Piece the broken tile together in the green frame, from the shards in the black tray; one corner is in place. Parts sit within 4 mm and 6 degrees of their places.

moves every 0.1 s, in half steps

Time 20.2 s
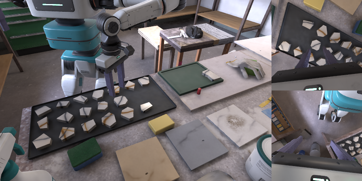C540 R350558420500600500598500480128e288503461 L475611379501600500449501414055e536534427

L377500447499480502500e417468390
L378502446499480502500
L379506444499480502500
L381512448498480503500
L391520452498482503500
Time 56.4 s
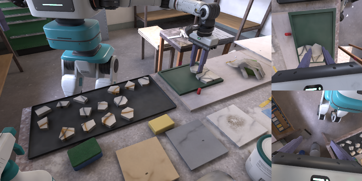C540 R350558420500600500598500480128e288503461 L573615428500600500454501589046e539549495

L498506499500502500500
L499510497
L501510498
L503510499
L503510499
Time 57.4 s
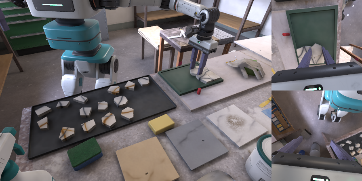C540 R349558420500600500598500480128e288503461 L574619428500600500454500589048e539550495

hold
hold
hold
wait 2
L500486500
L500474500
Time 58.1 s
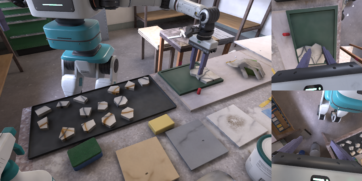C540 R350558420500600500598500480128e288503461 L574618428500600500454500589051e539549495

L492468497e500500500
L477468492
L446476481500498500500
L414484470500494500500e500500500
L389492461502492501500e504504491
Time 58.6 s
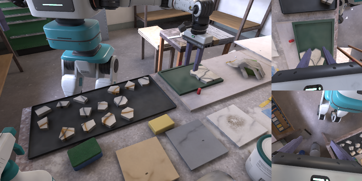C540 R350558420500600500598500480128e288503461 L562611424501600500453501588051e539549495

L375498453501494503500e508506481
L369500452499494502500e512500467
L366500452499492502500e516498453
L366500452501492503500e521492435
L367500451501492503500e522490416
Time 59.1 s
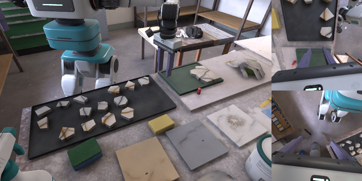C540 R350558420500600500598500480128e288503461 L527610411501600500447501585051e543548484

L367502451501494503500e520484398
L367500451499494502500
L366500452499492502500
L366500450499492502500
L366502450501492503500
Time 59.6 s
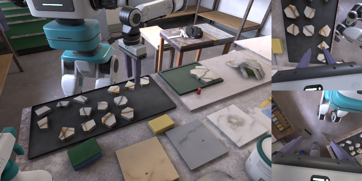C540 R350558420500600500598500480128e288503461 L491610398501600500441501581051e545541450

L364500451501492503500
L366500450498494503500e433464358
L366500450498494503500
L366498450499492502500
L364500451501492503500
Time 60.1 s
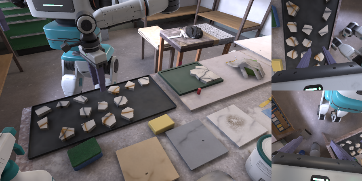C540 R350558420500600500598500480128e288504461 L455610386501600500435500576051e524532411

L366502450501492503500
L366502450499492502500
L366506450498494503500e377498436
L367514451498494503500e377504450
L379520454498494503500e383514463
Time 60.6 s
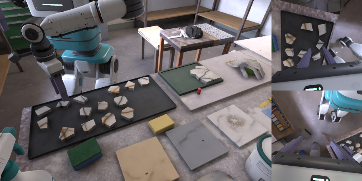C540 R350558420500600500598500480128e288503461 L419612373500600501430500572051e490531391

L392524460499494502500e396520477
L417524467e415516487
L442524476497496501500e441516495
L465516484
L482508491
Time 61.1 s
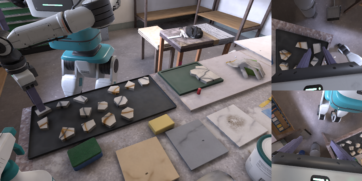C540 R349558420500600500598500480128e288503461 L399618366501600501427500569051e469536388

L493504496
hold
hold
hold
hold
L498510499
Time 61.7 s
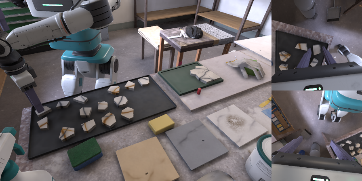C540 R350558420500600500598500480128e288503461 L398619366500600500427500569051e469536387

L498520499
L498526499
L500524500
L500518500
L500510500
